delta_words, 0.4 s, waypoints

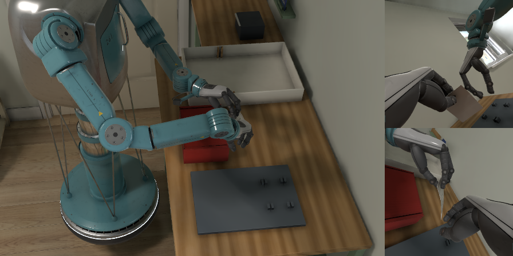R 157 1109 962, 3 100 3, 75 -4 66, 16, tips 15 31 125, 21 62 125, 4 63 126. L 147 1072 1060, 60 59 -55, -58 79 20, 0, tips 15 -39 123, 21 -51 125, 4 -52 123. Base. Camera 2049, 1 73 68, 100 -1 0

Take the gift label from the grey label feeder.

R right 0 tipaway 0 close 1t500500500i500500500m500500500 L right 0 tipaway 0t501495498i500505498m500502499 B479467544
